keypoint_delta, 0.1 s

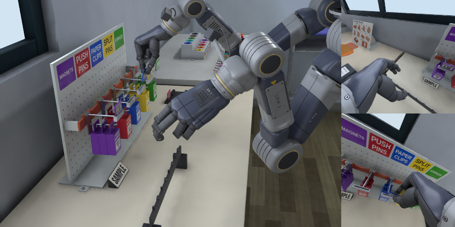R -88 339 1106, -16 98 -13, -91 -9 40, 0, tips 15 36 124, 17 49 125, 7 45 63, -10 42 56, -22 41 51. L -5 356 738, -36 82 44, 78 0 63, 59, tips 15 -10 124, 24 -84 125, 6 -84 126, -10 -40 66, -22 -39 59. Base. Camera 1388, -1 40 92, 100 3 0

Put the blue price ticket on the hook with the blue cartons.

R492508493502500497494499501t502510497i501497499m500500500r500500500l500501500 L500500500497500497504500503t500500500i500501500m500500500r500500500l500500500 B500500500
